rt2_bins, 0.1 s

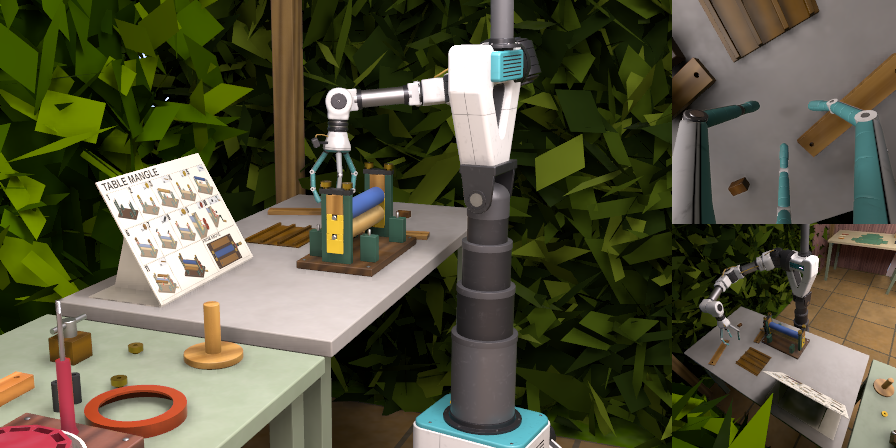R 585 -214 59, 0 12 -99, 68 -73 -9, 84, tips 0 -49 199, 42 24 199, -42 24 199. Base. Camera -894 2007 634, 54 -81 -24, -83 -55 -1

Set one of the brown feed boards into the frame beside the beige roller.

0 143 124 126 125 128 119 131 128 128 128 128 128 128 128 128 128 128 128 128
